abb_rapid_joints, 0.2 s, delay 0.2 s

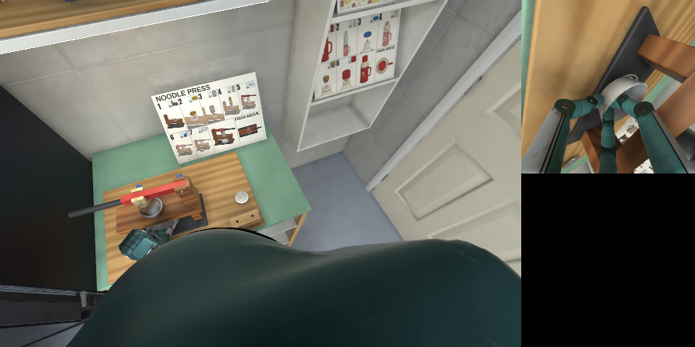R joints -35 7 82 0 -89 44, 451 178 52, 63 -10 -77, 76 -13 64, 3, tips 0 -15 153, 8 4 153, -5 3 152. Torso joints 832. Base. Camera 89 -30 890, 44 -22 -87, -45 -89 0
MoveAbsJ [-34.6,7.1,82.2,0.2,-89.4,43.9], vmax, fine, tool0;
g_MoveTo 3.3;
Set_thumb [0.0,-15.4,152.5];
Set_index [7.6,4.4,152.5];
Set_middle [-4.9,2.8,152.1];
Set_torso [831.8];
Set_base [0.0,0.0,0.0];

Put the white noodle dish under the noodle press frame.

MoveAbsJ [-34.7,7.0,82.3,0.1,-89.3,44.0], vmax, fine, tool0;
g_MoveTo 15.2;
Set_thumb [0.0,-19.3,152.5];
Set_index [15.6,9.4,152.6];
Set_middle [-15.9,8.8,152.1];
Set_base [0.2,0.0,0.0];
